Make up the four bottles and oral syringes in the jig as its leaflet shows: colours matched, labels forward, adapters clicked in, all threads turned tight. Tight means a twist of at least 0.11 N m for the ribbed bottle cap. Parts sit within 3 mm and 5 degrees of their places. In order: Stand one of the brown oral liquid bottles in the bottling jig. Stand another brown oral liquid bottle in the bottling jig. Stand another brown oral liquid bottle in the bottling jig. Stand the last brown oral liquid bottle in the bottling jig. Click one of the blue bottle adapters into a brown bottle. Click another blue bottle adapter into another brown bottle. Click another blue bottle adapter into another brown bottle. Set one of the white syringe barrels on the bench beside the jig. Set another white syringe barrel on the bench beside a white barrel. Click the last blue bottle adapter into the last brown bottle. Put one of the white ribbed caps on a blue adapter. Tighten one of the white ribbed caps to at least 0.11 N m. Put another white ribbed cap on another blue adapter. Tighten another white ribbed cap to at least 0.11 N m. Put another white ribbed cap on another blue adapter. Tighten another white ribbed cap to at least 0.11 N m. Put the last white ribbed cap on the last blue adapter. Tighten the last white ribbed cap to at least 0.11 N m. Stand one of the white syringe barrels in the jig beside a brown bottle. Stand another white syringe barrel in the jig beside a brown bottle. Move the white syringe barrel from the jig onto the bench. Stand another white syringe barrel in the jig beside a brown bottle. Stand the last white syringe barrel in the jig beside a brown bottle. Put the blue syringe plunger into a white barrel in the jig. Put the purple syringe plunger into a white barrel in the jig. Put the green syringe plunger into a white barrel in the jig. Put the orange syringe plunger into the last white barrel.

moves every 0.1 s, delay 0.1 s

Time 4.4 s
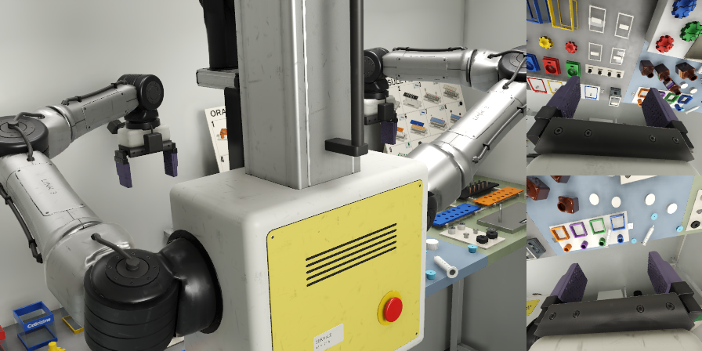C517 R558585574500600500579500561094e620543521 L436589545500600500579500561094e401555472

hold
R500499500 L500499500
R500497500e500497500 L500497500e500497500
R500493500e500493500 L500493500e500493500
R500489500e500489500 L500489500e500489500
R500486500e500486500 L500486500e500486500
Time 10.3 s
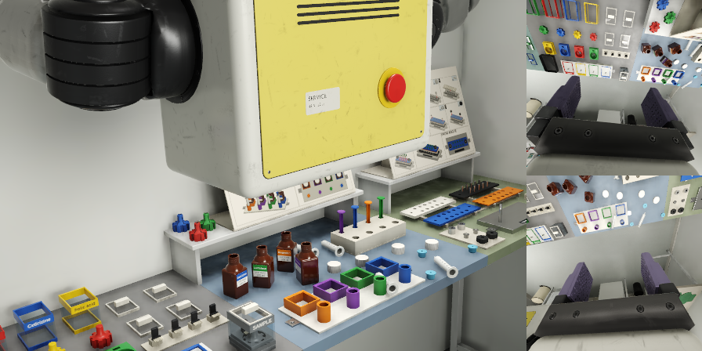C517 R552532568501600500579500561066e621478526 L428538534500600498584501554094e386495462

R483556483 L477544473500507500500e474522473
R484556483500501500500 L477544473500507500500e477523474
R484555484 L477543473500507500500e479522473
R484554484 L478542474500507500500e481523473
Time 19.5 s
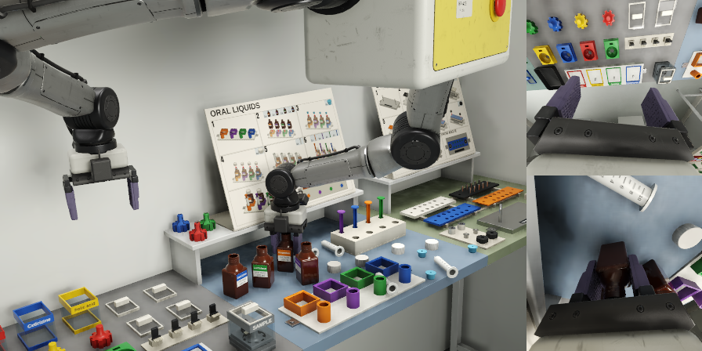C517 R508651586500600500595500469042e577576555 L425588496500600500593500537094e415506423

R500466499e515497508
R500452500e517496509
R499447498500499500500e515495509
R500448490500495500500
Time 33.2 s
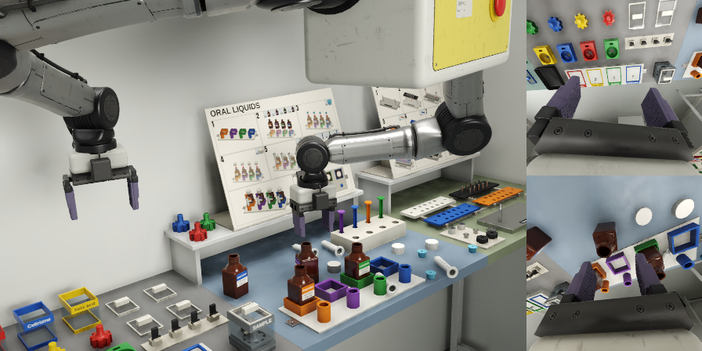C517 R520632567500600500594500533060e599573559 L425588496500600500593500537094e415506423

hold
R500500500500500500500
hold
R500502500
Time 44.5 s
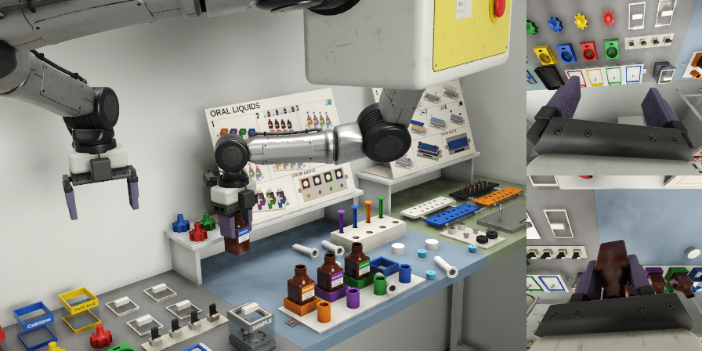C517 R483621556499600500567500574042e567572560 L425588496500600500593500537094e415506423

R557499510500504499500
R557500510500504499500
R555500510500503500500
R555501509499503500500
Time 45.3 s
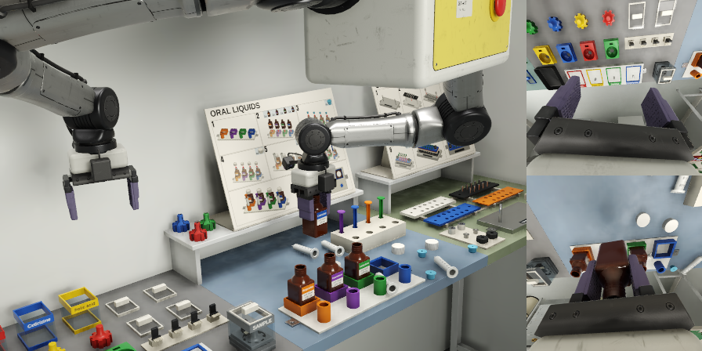C517 R526620565500600500574500567042e608566566 L425588496500600500593500537094e415506423

R555500509500504499500
R555501509500504499500
R551507509500503500500
R546516508500502500500
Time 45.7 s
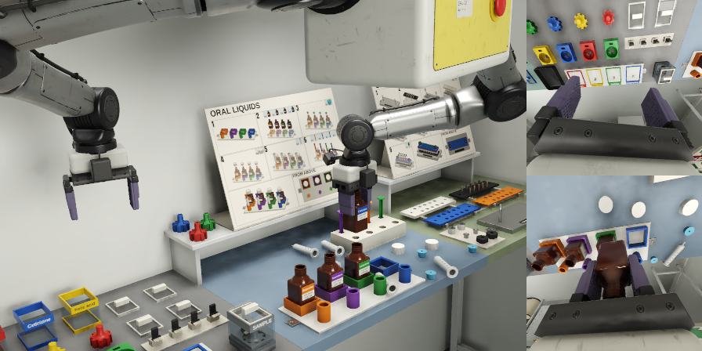C517 R553621570500600500578500563042e633550569 L425588496500600500593500537094e415506423

R529530505500502500500
R512540502
R502541500
R500534500
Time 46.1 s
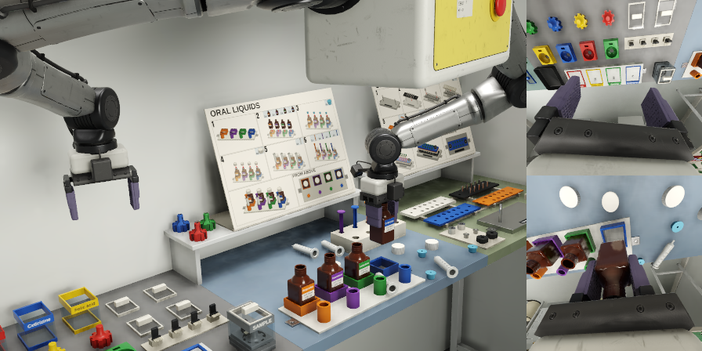C517 R563632572500600500579500561042e636550566 L425588496500600500593500537094e415506423

R500519500
R500506500
hold
hold
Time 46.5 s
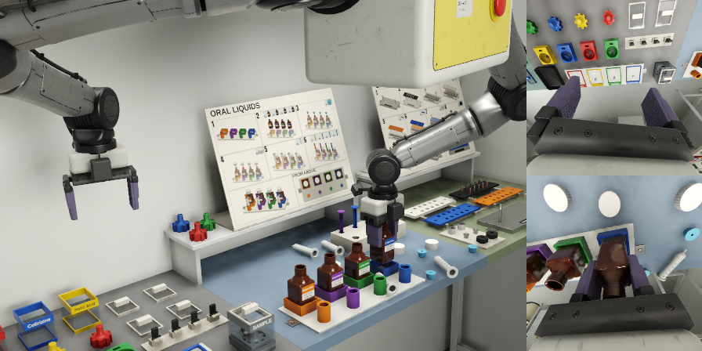C517 R563642572500600500579500561042e634554563 L425588496500600500593500537094e415506423

R500503500
R500506500
R500510500
R500511500
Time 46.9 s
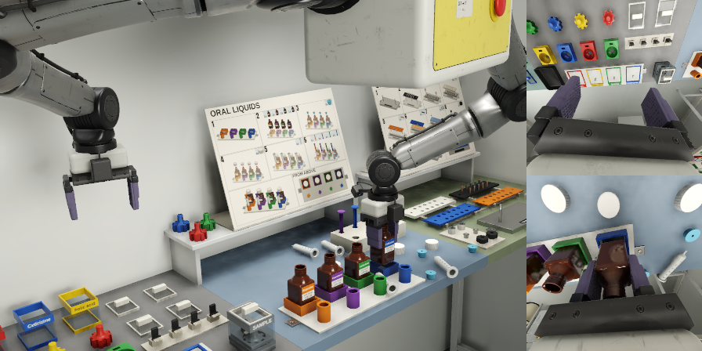C517 R564644572500600500579500561042e633556562 L425588496500600500593500537094e415506423

R500512500
R500511500
R500508501501500499500
R500505500
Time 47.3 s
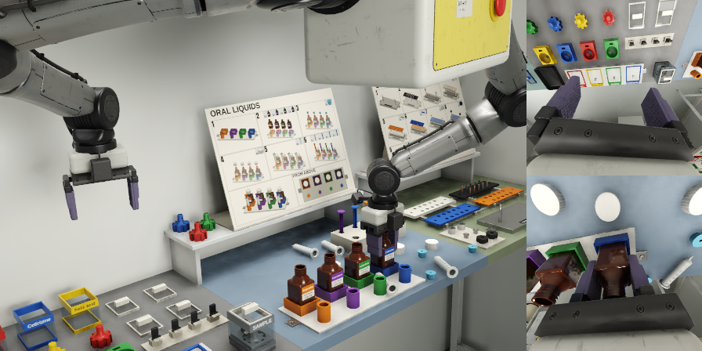C517 R564649573500600500579500561042e631558561 L425588496500600500593500537094e415506423

R500502500500500500500
hold
R500500500
hold
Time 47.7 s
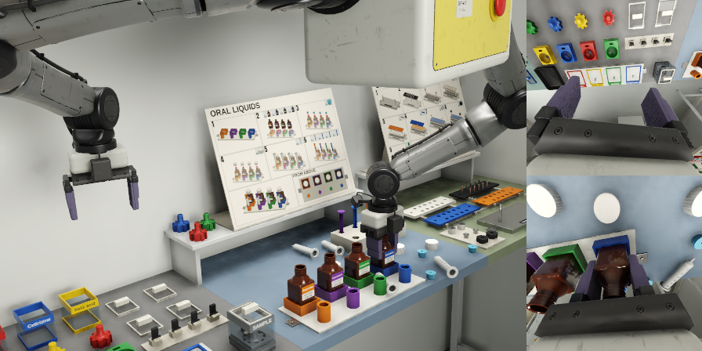C517 R564649573500600500579499561042e631558560 L425588496500600500593500537094e415506423

hold
hold
hold
R500501499
hold
hold
R500500500
hold
hold
hold
R500500500500500500514
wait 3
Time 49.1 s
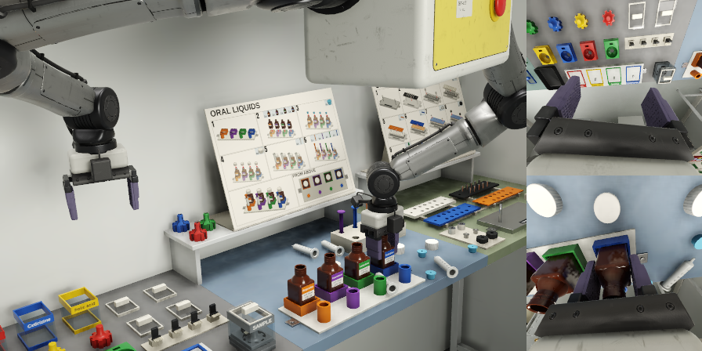C517 R564650573500600500579500561054e631558560 L425588496500600500593500537094e415506423

hold
hold
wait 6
R500482500
R501465499500500500483
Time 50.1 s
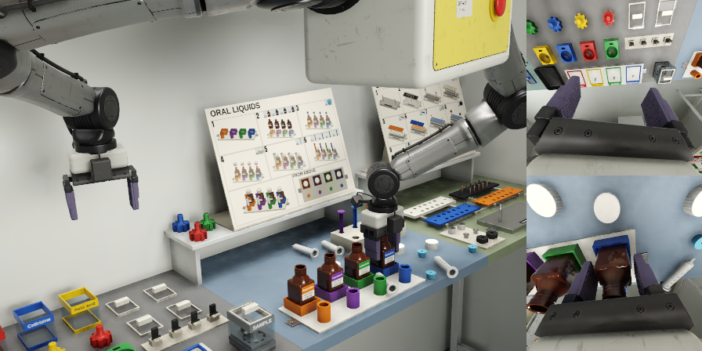C517 R564649572500600500579500561056e632557561 L425588496500600500593500537094e415506423

R509456498
R519458493
R535477487
R547501482
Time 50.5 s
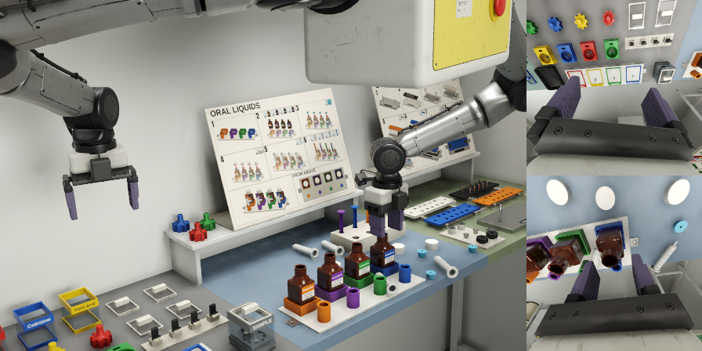C517 R569632571500600501579500561042e642544566 L425588496500600500593500537094e415506423

R547522481
R539533485
R526537490
R516534494
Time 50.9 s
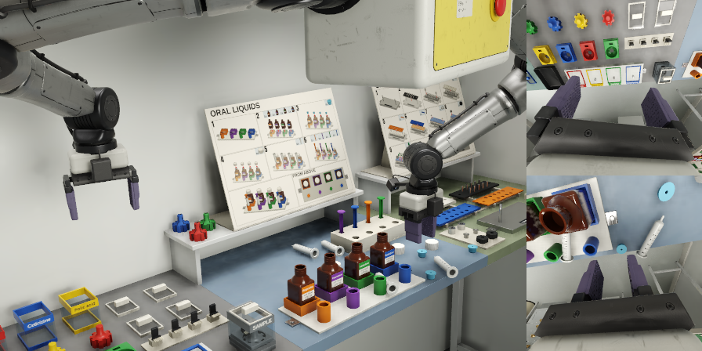C517 R586639565500600500579500561039e648540562 L425588496500600500593500537094e415506423

R507521497
hold
hold
hold
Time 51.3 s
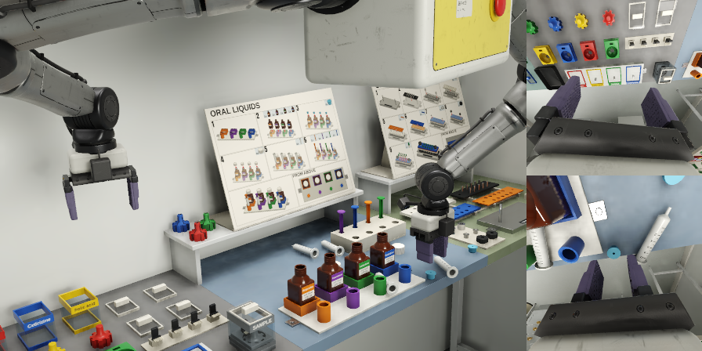C517 R590649563500600500579500561039e647545558 L425588496500600500593500537094e415506423

R499510500
R499520501
R499524500
R499521500
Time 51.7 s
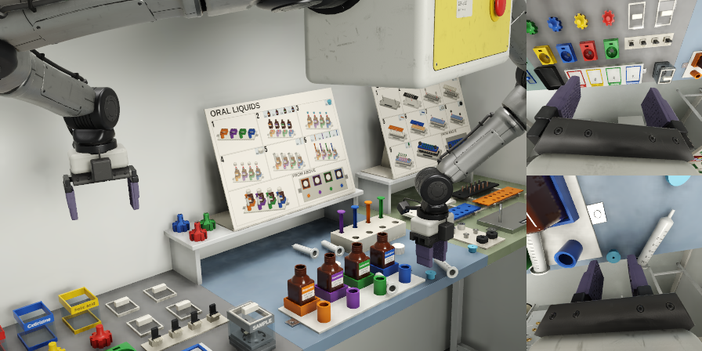C517 R590654563500600500579500561039e645549556 L425588496500600500593500537094e415506423

R500513500
R499504500500500501500
hold
R501499500500500500461
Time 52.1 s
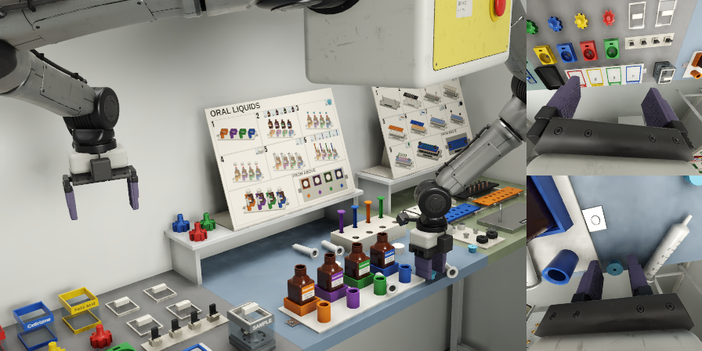C517 R590659563500600500579500561039e643552554 L425588496500600500593500537094e415506423

hold
hold
hold
hold
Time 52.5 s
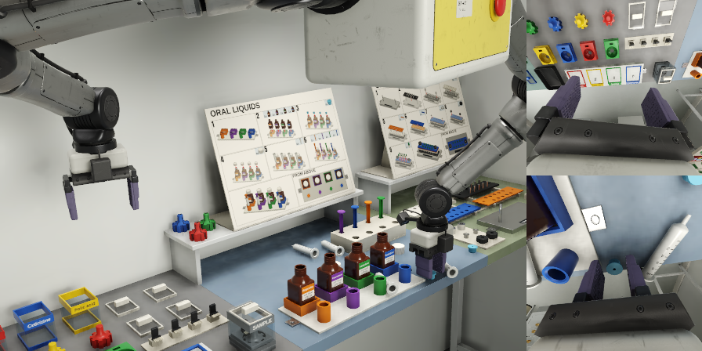C517 R590659563500600500579500561031e643551554 L425588496500600500593500537094e415506423

hold
hold
hold
R496485499
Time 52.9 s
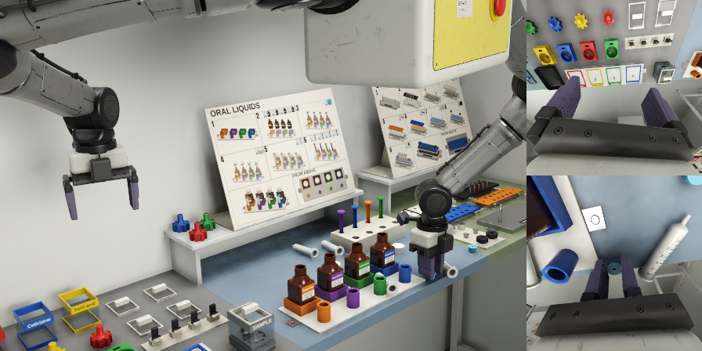C517 R590659563500600500579500561021e643551554 L425588496500600500593500537094e415506423

R491469497
R483460495
R474459491
R464462487
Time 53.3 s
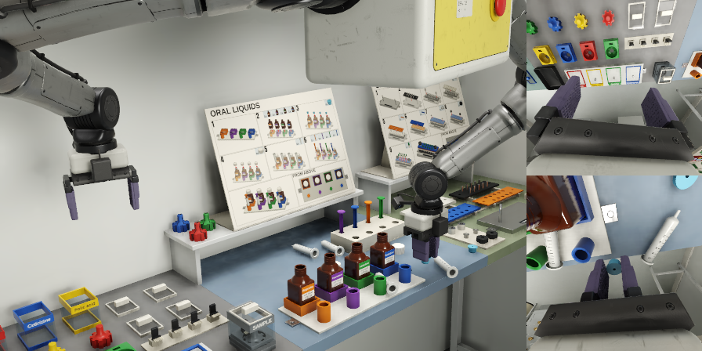C517 R583644561500600500579500561022e646546558 L425588496500600500593500537094e415506423

R458469485
R453479483e480524497
R449486482
R448491482
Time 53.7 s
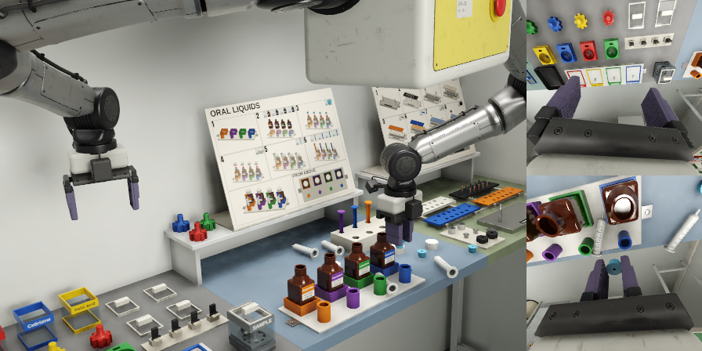C517 R567634554500600500579500561022e642551557 L425588496500600500593500537094e415506423

R448493481
R448494481
R448495482
R448495482
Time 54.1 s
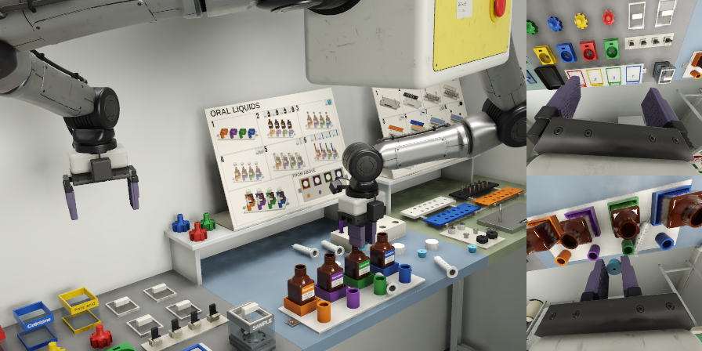C517 R542631545500600500579500561022e622569550 L425588496500600500593500537094e415506423

R448495482
R449494482
R451495482
R460502486
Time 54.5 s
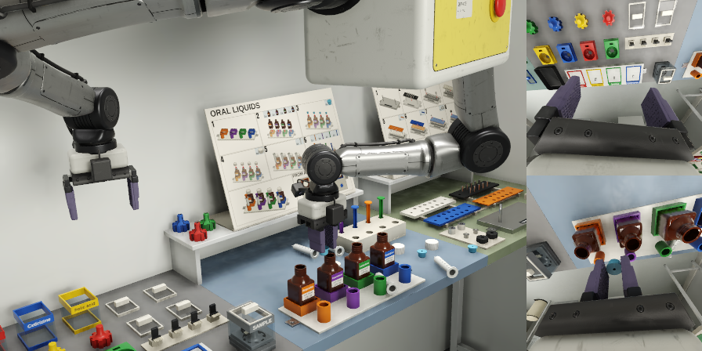C517 R521629537500600500579500561022e602579544 L425588496500600500593500537094e415506423

R472509490
R487508495
hold
hold
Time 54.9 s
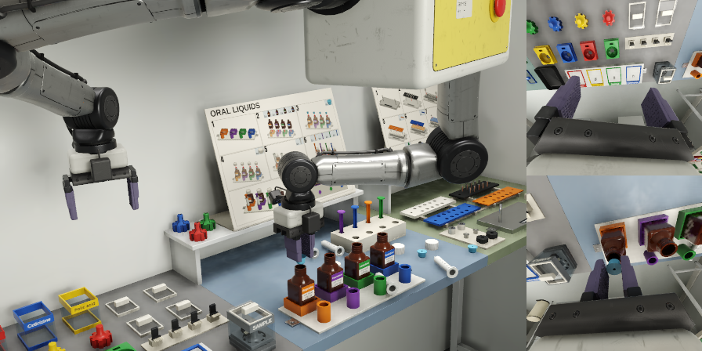C517 R513631533500600500579500561022e594581541 L425588496500600500593500537094e415506423

R500500501
R500501500
R500503500
R500506500
R500507501e499499503
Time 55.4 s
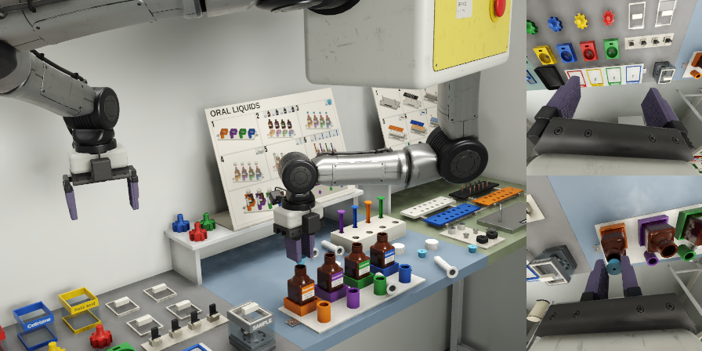C517 R513632534500600500579500561022e594581541 L425588496500600500593500537094e415506423

R500507500
R500504501
hold
R501501500
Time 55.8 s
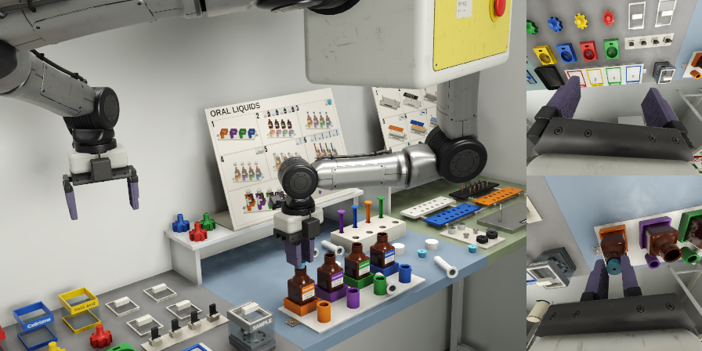C517 R513634534500600500579500561022e594581541 L425588496500600500593500537094e415506423

hold
R500502500
R500506500
R501510500
R501512500
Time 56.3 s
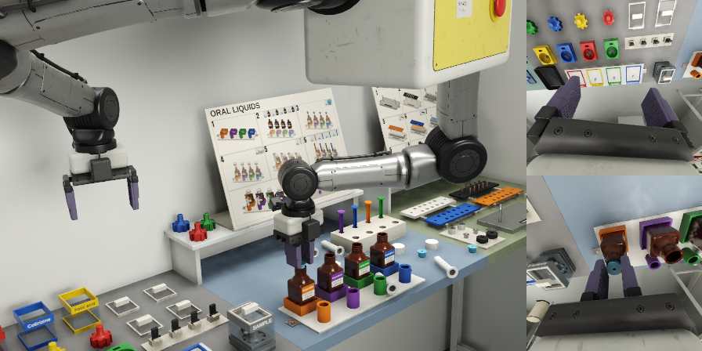C517 R513636534500600500579500561022e594581541 L425588496500600500593500537094e415506423

R501514500
hold
hold
R501506500
R501502500
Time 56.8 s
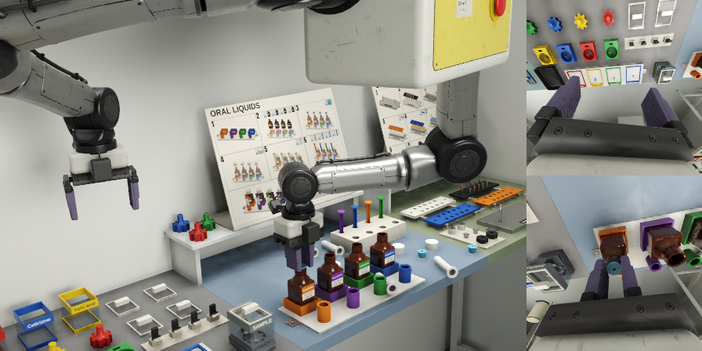C517 R513637534500600500579500561022e594581541 L425588496500600500593500537094e415506423

R501501500
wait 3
R500501500500500500514
hold
hold
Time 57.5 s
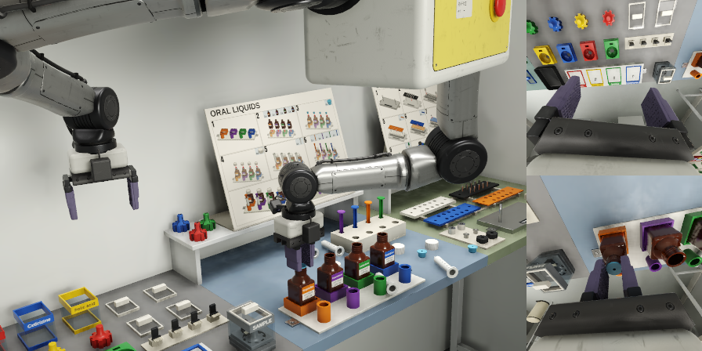C517 R513637534500600500579500561022e594581541 L425588496500600500593500537094e415506423

hold
hold
hold
hold
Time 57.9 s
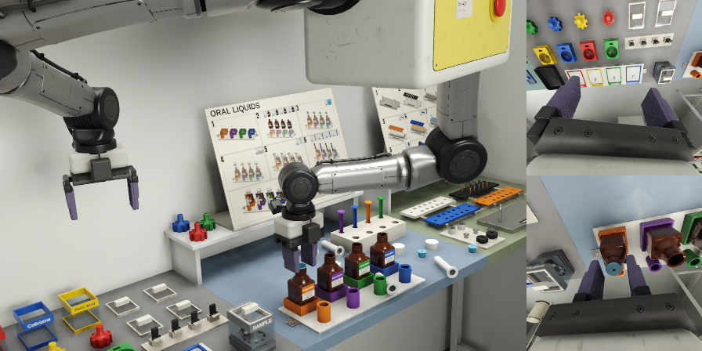C517 R513637534500600500579500561036e594581541 L425588496500600500593500537094e415506423

hold
R507487505500500500503
R517477511
R531483522
R542494529
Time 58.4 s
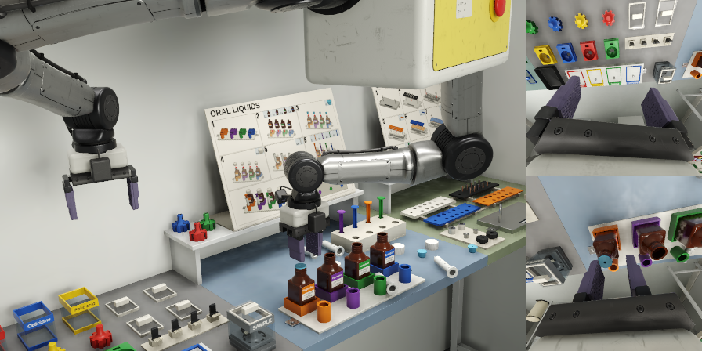C517 R519631539500600500579500561036e601579545 L425588496500600500593500537094e415506423

R547499533
R547500534
R547501534e542472522
R547501533
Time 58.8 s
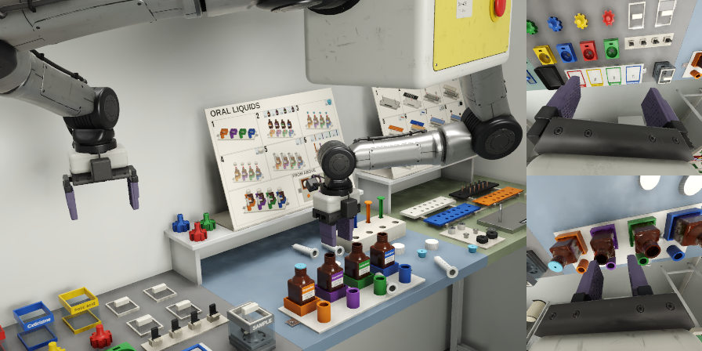C517 R539630554500600500579500561039e620569554 L425588496500600500593500537094e415506423

R547500533
R547500533
R547500533
R547500533
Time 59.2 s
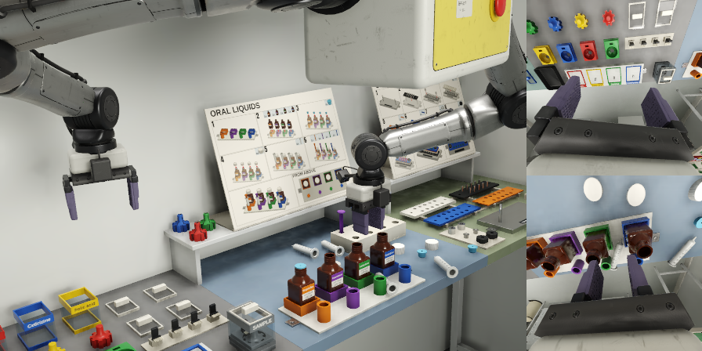C517 R557630567500600500579500561039e631558560 L425588496500600500593500537094e415506423

R546500533
R546502533
R545507532
R543515530
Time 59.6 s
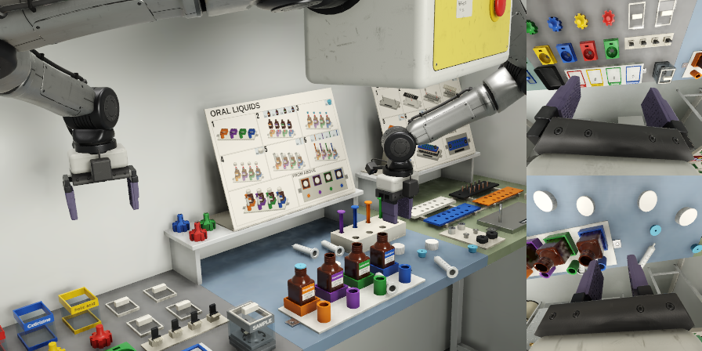C517 R578632583500600500579500561039e644539568 L425588496500600500593500537094e415506423

R537525526
R530533522
R521535514
R513531508
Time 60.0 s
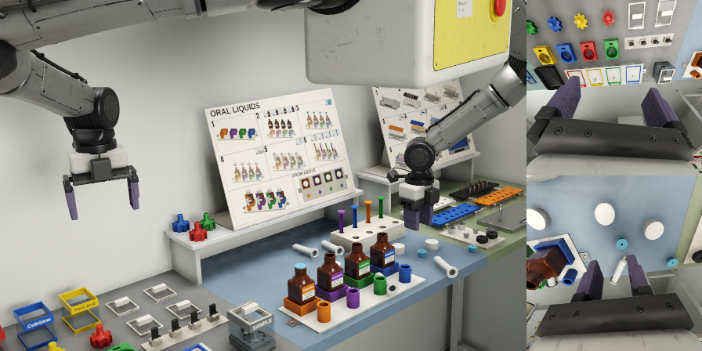C517 R591644593500600500579500561039e644540568 L425588496500600500593500537094e415506423

R506518504
hold
R500500500
hold
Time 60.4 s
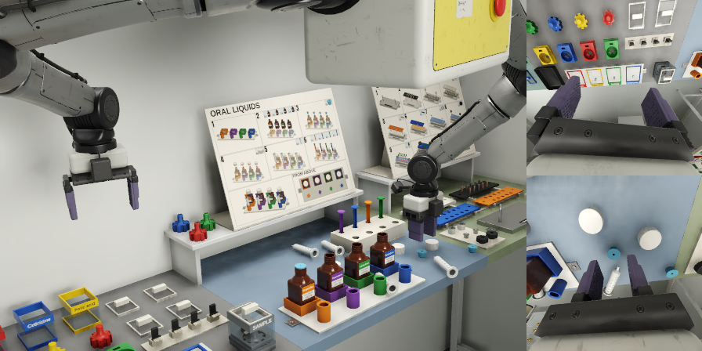C517 R593649594500600500579500561039e642543566 L425588496500600500593500537094e415506423

R500502499
R500510499
R500519499
R499523499
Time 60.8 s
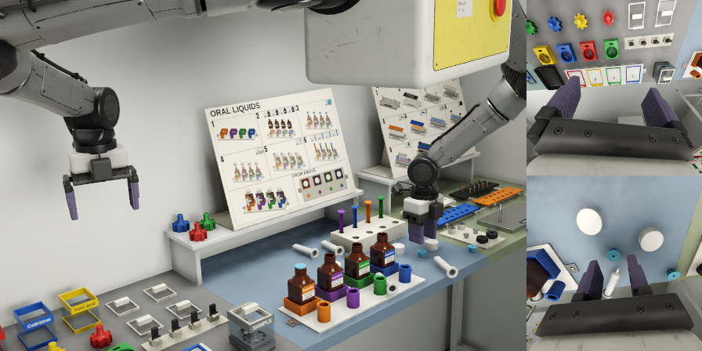C517 R593653594500600500579500561039e640547565 L425588496500600500593500537094e415506423

R499521500
R499513500
R500504500500500499500
hold
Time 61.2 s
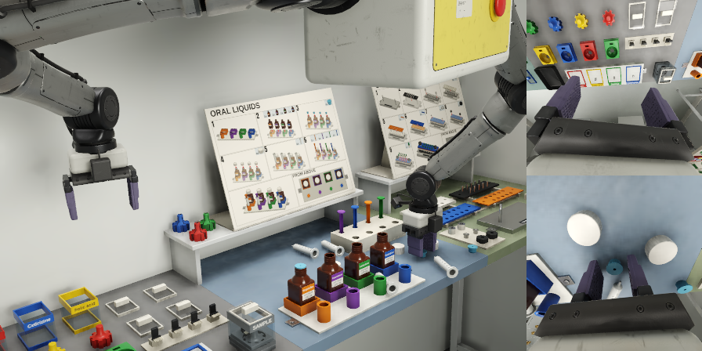C517 R593659593500600500579500561039e637551563 L425588496500600500593500537094e415506423

R500500501500500500461
R500500500
hold
hold
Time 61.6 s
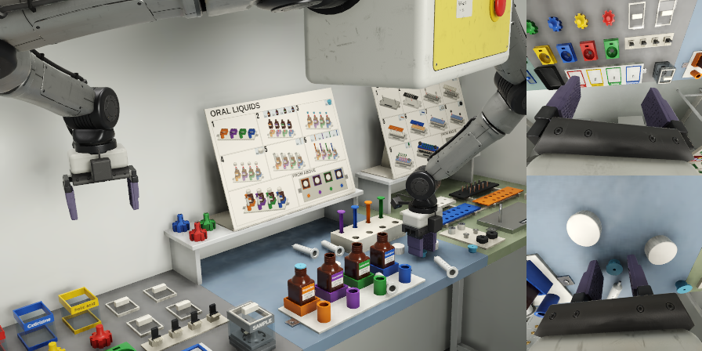C517 R593659594500600500579500561037e637551563 L425588496500600500593500537094e415506423

hold
hold
hold
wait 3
R500482500
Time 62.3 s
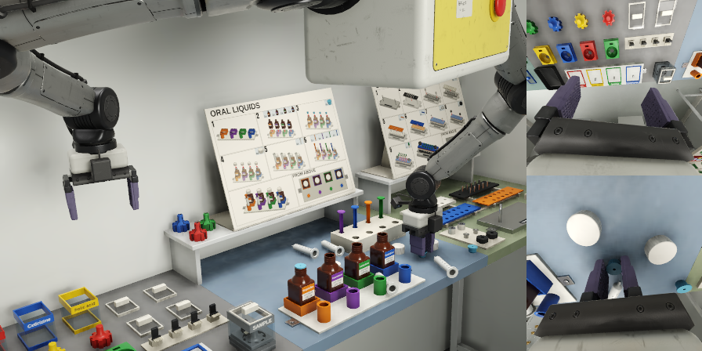C517 R593659594500600500579500561022e637551563 L425588496500600500593500537094e415506423

R500463500
R501450501
R498446498
R485452489
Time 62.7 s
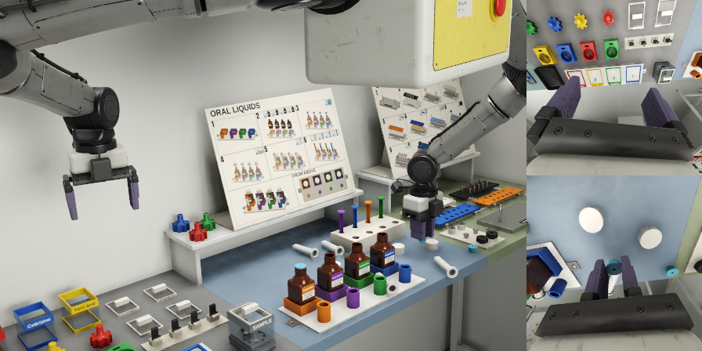C517 R593643594500600500579500561022e645536569 L425588496500600500593500537094e415506423

R472464480
R460480471
R453492467
R450498465
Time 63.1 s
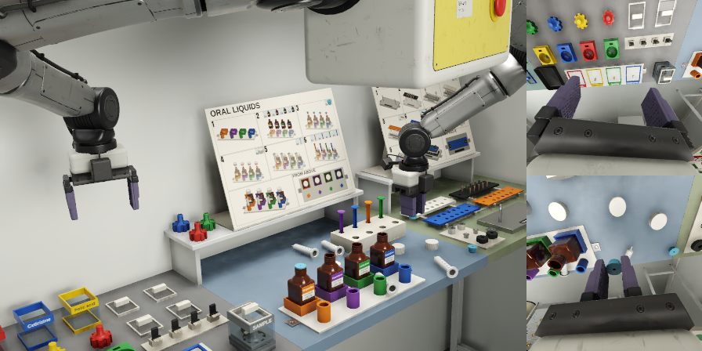C517 R583630586500600500579500561022e646535570 L425588496500600500593500537094e415506423

R450498465
R452498466
R452498466
R451498466
